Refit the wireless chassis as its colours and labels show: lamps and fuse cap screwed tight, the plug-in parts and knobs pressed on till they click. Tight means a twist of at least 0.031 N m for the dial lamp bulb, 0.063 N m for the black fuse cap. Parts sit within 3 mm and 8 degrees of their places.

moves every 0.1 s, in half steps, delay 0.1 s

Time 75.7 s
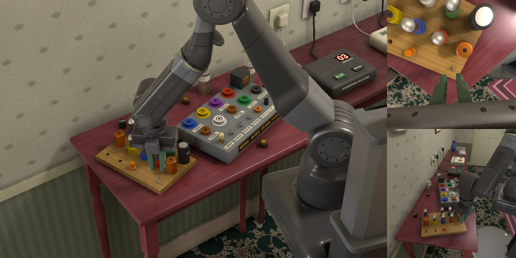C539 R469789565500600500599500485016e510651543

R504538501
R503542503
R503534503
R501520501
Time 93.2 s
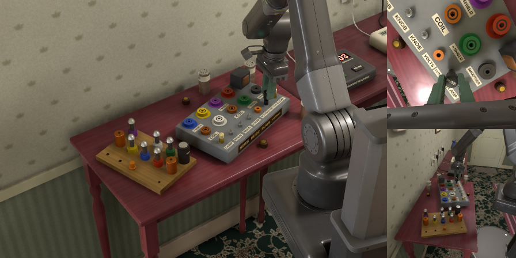C539 R548787640491600496463500593021e553649593

hold
hold
R500502497500486500500
R497504497500468500500
R497504497500446500500
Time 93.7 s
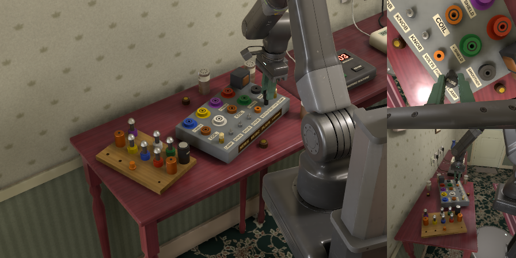C539 R548787639491600495456500590021e553650594

R499504499500428500500
R501502499500418500500
R501500499500414500500
R500500497500416500500
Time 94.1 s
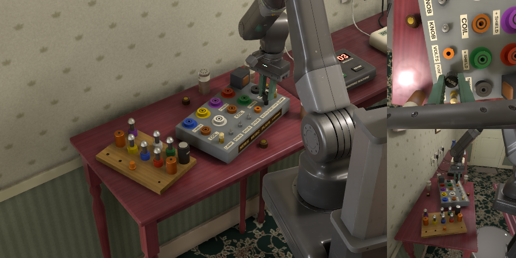C539 R547788639495600491415501552021e551651595

R500502497500422500500
R499506499500440500500
R499510499500460503500
R501506499500480503500
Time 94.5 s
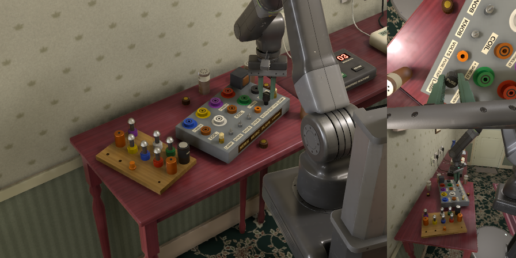C539 R547789639500599490400501503022e550652596

hold
hold
hold
R500500497501546499500
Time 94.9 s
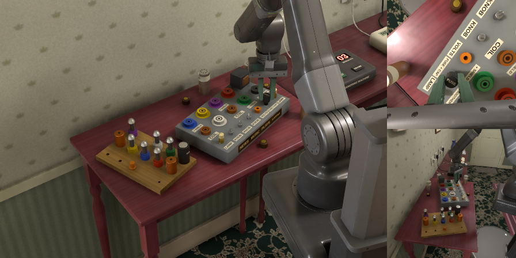C539 R547789639500599490400500497021e550652596

R500500497501592499500
R500500497500608500500
R500500497500610500500
R500500497499608499500
